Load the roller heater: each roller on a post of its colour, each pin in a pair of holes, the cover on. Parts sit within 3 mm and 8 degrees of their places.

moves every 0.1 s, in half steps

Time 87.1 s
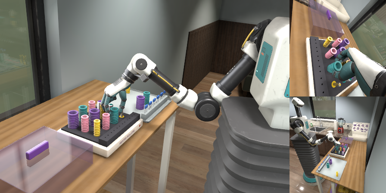C524 R474623497500600500407500463033t514523625i524571625m506570626r490543556l478542551e565606486

Rt501493499i500506500m500507499r500498504l501498503
Rt501495500i500503500m500505500r500499503l500499503
Rt501498500m500502500r500498507l500499504
Rr500499504l500499502
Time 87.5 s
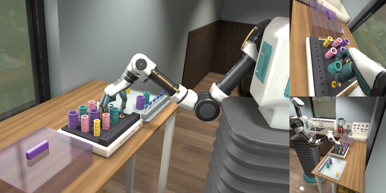C524 R474623497500600500407500463043t515517624i524576625m506576625r490542560l478541554e565606487

Rr500500504l500500502
R502486497r500500502l501498503
R502470497r500500502
R506442506r500500502l501499503
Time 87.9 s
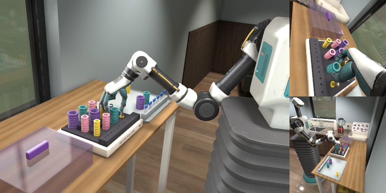C524 R474620497500600500407500463043t515518624i524576625m506576625r490541564l479539558e564606486

R511422516t500498500i500503500m500502500r500500502
R522434541500498500500t500495500i500506500m500506500r500499501
R535466570500496500500t500495500m500505500
R545500591500494500500
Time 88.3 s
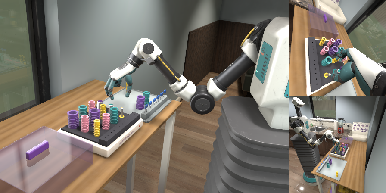C524 R479609508499600500408500462052t515514624i524581625m506581625r490540566l479539559e563604498

R546516594
R546520594500496500500
R544522590500496500500
R544522590500494500500
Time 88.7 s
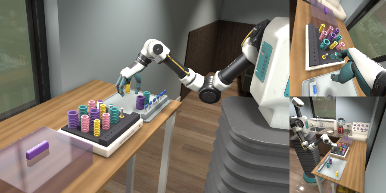C524 R489614528499600500409500458053t515513624i524581625m506581625r490540566l479539559e577603523

R544522590
R545522595500496500500
R546522594500496500500
R539522582500496500500
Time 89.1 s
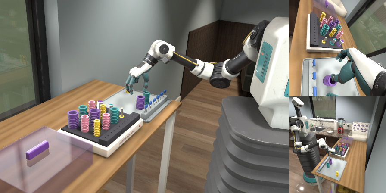C524 R498619548500600500410500455053t515513624i524581625m506581625r490540566l479539559e593592544

R532526566500496500500
R521526543
R511524521
R503514502
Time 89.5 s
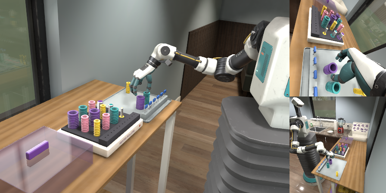C524 R502625556500600500411500454053t515513624i524581625m506581625r490540566l479539559e599587550

hold
R499498497
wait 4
R499496497
hold
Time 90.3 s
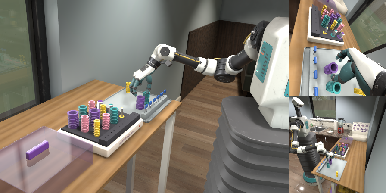C524 R501625556500600500411500454053t515513624i524581625m506581625r490540566l479539559e599587549

R498498499
hold
hold
R502506497
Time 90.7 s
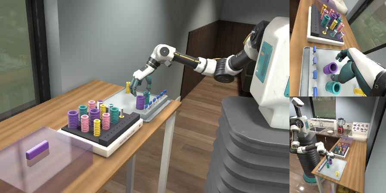C524 R501626556500600500411500454053t515513624i524581625m506581625r490540566l479539559e598588549

R500514496
R499526497
R498530499t500506500i500495500m500495500
R501526498
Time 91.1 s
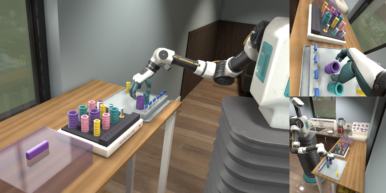C524 R501631556500600500411500454051t515514624i524580625m506580625r490540566l479539559e598590547

R501516498t500506500i500495500m500495500
R501506498t500504500i500496500m500495500
Rt500504500i500496500m500495500
Rt500504500i500496500m500495500
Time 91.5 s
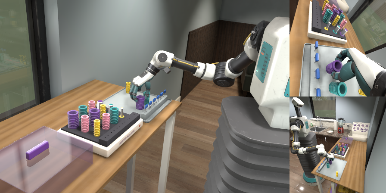C524 R501634557500600500411500454039t515520625i524574625m506573625r490540566l479539559e597591546

Rt500499500i500496500m500498500
Ri500499501m500500499
Rt500506499i499500500m500498499
Rt501512498i499499500m500495499r500501498l500501498
